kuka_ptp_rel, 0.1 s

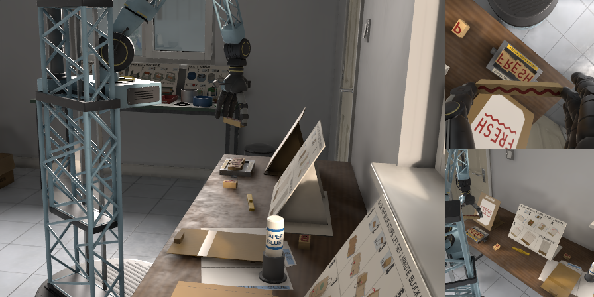R joints 36 30 22 129 152 -28 117, 520 -156 217, -4 -2 -100, 33 94 -3, 144, tips 0 -86 176, 30 95 176, 0 82 179, -30 95 177. Torso joints 563. Base. Camera -984 -1571 581, 69 68 -23, 70 -71 2

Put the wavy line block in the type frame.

PTP_REL {A1 -2.69, A2 2.05, A3 -2.99, A4 0.27, A5 0.76, A6 2.84, A7 5.89}
GRIP(129.3)
